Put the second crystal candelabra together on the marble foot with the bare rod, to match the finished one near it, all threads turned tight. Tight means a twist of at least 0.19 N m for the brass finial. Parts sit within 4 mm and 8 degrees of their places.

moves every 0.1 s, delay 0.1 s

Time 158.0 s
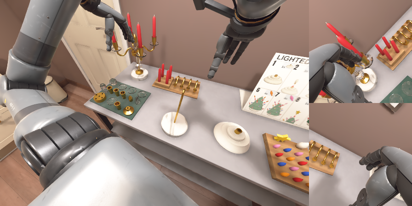C550 R553543320500600500561500579096t517487622i529606624m506607625r482607621e602513242 L465541365500600500439500421096t517513622i529394623m506393625r482393621e400554302 E538550

hold
R500497500 L500497500
R500490500e500491500 L500490500e500491500
R500482500e500482500 L500482500e500482500
R500476499e500477500 L500476499e500477500
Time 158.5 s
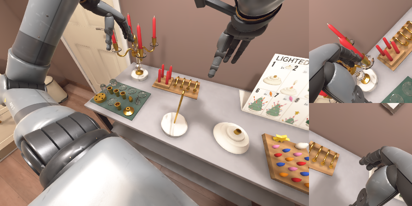C550 R553542320500600500561500579096t517487622i529606624m506607625r482607621e602513241 L465540365500600500439500421096t517513622i529394623m506393625r482393621e400554303 E538550

R500475499e499477500 L500475499e501476501
R500477500e499478500 L500476500e501477501
R500482500e500481500 L500481500e500481500
R500490500e502486500 L500490500e499487498
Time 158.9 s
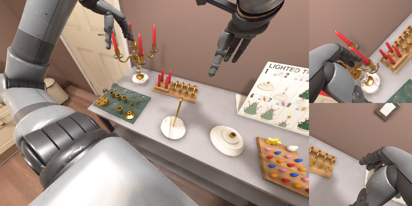C550 R553541320500600500561500579096t517487622i529606624m506607625r482607621e602512242 L465539365500600500439500421096t517513622i529394623m506393625r482393621e400553303 E538550

hold
hold
hold
hold
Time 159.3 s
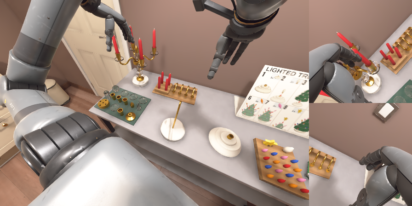C550 R553543320500600500561500579096t517487622i529606623m506607625r482607621e602513242 L465541365500600500439500421096t517513622i529394623m506393625r482393621e400554302 E538550

hold
B496500502
B485500508
B470500517
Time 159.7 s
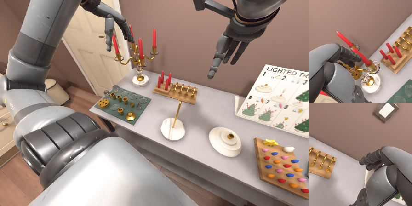C550 R553543320500600499561501579096t517487622i529606623m506607625r482607621e601513240 L465541365499600500439499421096t517513622i529394623m506393625r482393621e399554301 E538550

R496497496 B457499526
L494497494 B447498531
B442498533
B442498530
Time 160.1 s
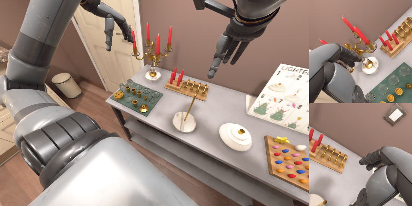C550 R553543320501600500561500579096t517487622i529606623m506607625r482607621e603513242 L465541365500600500439500421096t517513622i529394623m506393625r482393621e400554303 E538550

B446499528
B455499523
B467499518
L503501502 B481500511
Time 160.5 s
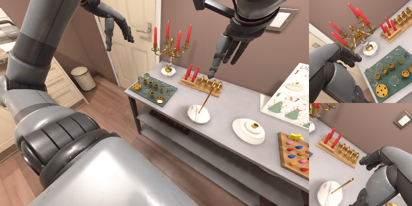C550 R553542321501600500561500579096t517487622i529606623m506607625r482607621e603513243 L465541365500600500439500421096t517513622i529394623m506393625r482393621e401555303 E538550

hold
hold
hold
hold
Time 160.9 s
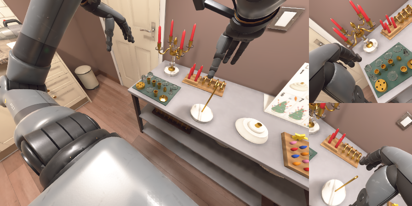C550 R553543320500600499561500579096t517487622i529606623m506607625r482607621e601513241 L465541365500600500439500421096t517513622i529394623m506393625r482393621e399554302 E538550

hold
hold
hold
hold
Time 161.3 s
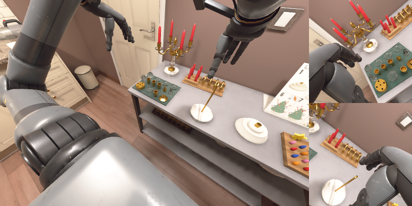C550 R553543320500600500561500579096t517487622i529606623m506607625r482607621e602513242 L465541365500600500439500421096t517513622i529394623m506393625r482393621e400554302 E538550

hold
hold
Lt509490502m500511501r501507501
Lt507484503i499509503m500516502r501515503
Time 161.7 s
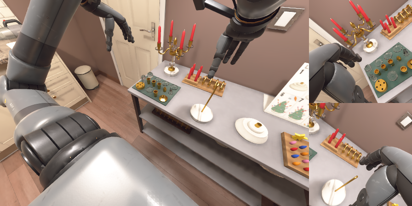C550 R553543320500600500561500579096t517487622i529606623m506607625r482607621e602513242 L465541365500600500439500421096t518511623i529394623m506395625r482394621e400554303 E538550

Lt505477503i498515504m500516501r501515503
Lt502477501i498515504m500515500r501515502
Lt501480499i499510502m500515499r501515500
Li499506501m500515498r501515500
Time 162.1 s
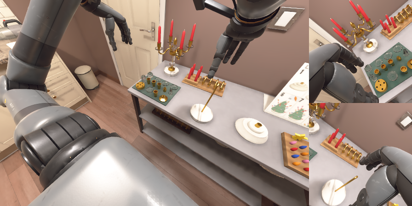C550 R553543320500600500561500579096t517487622i529606623m506607625r482607621e602513242 L465541365500600500439500421055t525484625i527410628m506416626r484414624e400554302 E538550

Li500503500m500515497r501515499
Li500502500m500514496r501515498
Li500502500m500514495r501515497
Li500504500m500513494r501514496
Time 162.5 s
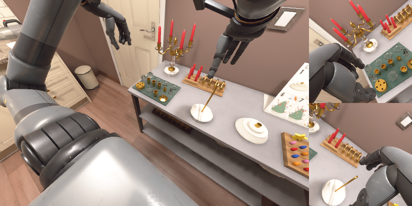C550 R553543320500600500561500579096t517487622i529606623m506607625r482607621e602513242 L465541365500600500439500421038t525478624i527413628m506434621r486433622e400554302 E538550

Lm500513494r501514495
Li500504500m500512493r501513494
R501500499 L501501500i500504499m500512492r501513494
R508501495500501500500 L505508501500501500500m500511492r501512493
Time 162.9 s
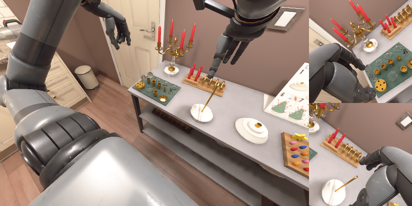C550 R553543320500600500561500579096t517487622i529606623m506607625r482607621e602513242 L465541365500600500439500421027t525478624i527419628m506450613r487450615e400554302 E538550

R517502489 L511516502500502499500i500503499m500510491r501512492
R528504481500502500500 L519526503499503498500i500505499m500509491r501511491
R535505475500503500500 L525534504499505498500i499506499m500509490r501510491
R539505473500504500500 L528539504499506498500i500506499m500508490r501510490
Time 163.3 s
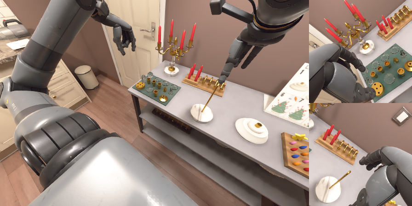C550 R564545313500600500564500577096t517487622i529606623m506607625r482607621e610515232 L473552366502600499435500424018t525478624i526424626m506462601r488464605e400557302 E538550

R540505472500505500500 L528540505499507497500i500505498m500507489r501509490
R541505471500505500500 L529541506498508496500m500506490r501508489e500501500
R540505472499505500500 L528541506498508496500m500503492r500505491e501498502
R540505472499505500500 L528541506498508496500m500501494r500503493e503497505
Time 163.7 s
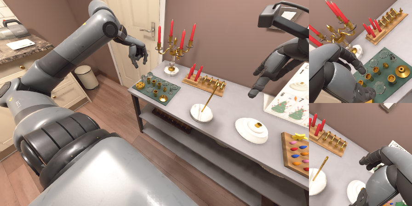C550 R582547301500600500569500572096t517487622i529606623m506607625r482607621e618519214 L485570369505600495427501432012t525478624i526429624m506470589r489474592e400557302 E538550

R541505472500506500500 L529541506497509495500m500499495r500501495
R541505472500506500500 L529541506497510495500m500499495r500500495
R540505472499505500500 L530541507497511496500m500499495r500500496
R540505471499505500500 L530541507497511496500m500499496r500500496
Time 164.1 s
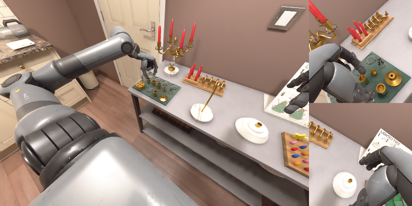C550 R599549288500600500575500566096t517487622i529606623m506607625r482607621e620522194 L498588372510599489418502443013t525478624i526429624m506469582r489475586e404554308 E538550

R541505472500505500500 L529540508497511495500m500498496r500499496
R539505473500504500500 L528539507497511495500m500498496r500499496
R535505475500503500500 L526536504497510496500m500498496r500499496
R527503481500502500500 L519528501497508497500m500498496r500499496
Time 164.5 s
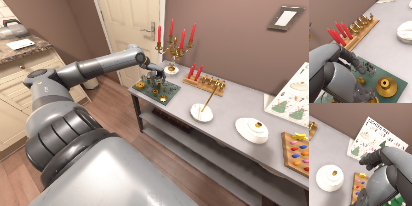C550 R616551276500600500579500562096t517487622i529606623m506607625r482607621e616523176 L509605374513598482410504456014t525478624i526429624m506467577r488474581e412561316 E538550

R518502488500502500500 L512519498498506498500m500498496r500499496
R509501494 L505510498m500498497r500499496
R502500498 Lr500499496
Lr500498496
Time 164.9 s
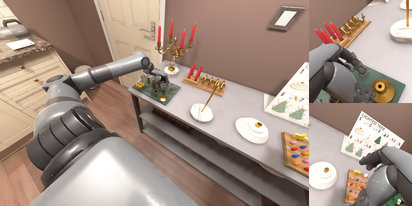C550 R621552273500600500580500560096t517487622i529606623m506607625r482607621e614523171 L512610374513597480408505461015t525478624i526429624m506464573r488473576e415566318 E538550

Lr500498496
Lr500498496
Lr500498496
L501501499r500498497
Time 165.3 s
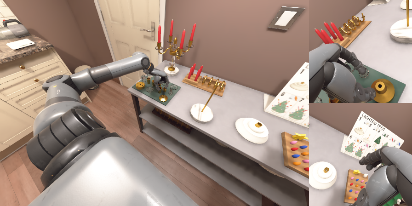C550 R621552273500600500580500560096t517487622i529606623m506607625r482607621e614523171 L512610374514597480408505461015t525478624i526429624m506464573r488470570e415566318 E538550

L502506496r500498497
L504512492500500499500r500498497
L506517490r500497497
L506518491r500497497
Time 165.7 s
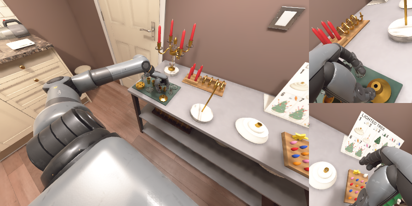C550 R621552273500600500580500560096t517487622i529606623m506607625r482607621e614523171 L514615371514597480408505461015t525478624i526429624m506464573r488467566e415568317 E538550

L504518493
L502516496
L500513499
L500510500
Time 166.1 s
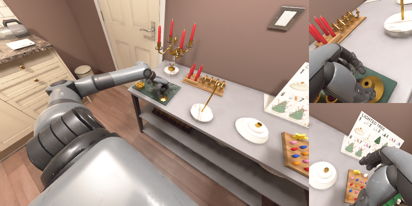C550 R621552273500600500580500560096t517487622i529606623m506607625r482607621e614523171 L515622369514597480408505461015t525478624i526429624m506464573r487465564e415571316 E538550

hold
L500501500
L500500500
hold
Lt500492500i499507500
Lt500486500i499513497
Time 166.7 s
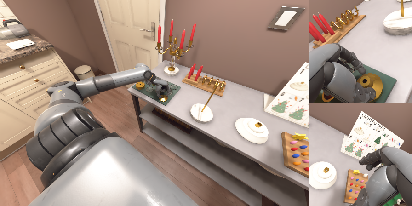C550 R621552273500600500580500560096t517487622i529606623m506607625r482607621e614523171 L515624369514597480408505461015t525478624i526430624m506464573r487465564e415571316 E538550

Li499514496
Lt500485499i499514495
Lt499480497i499514495
Lt499476495
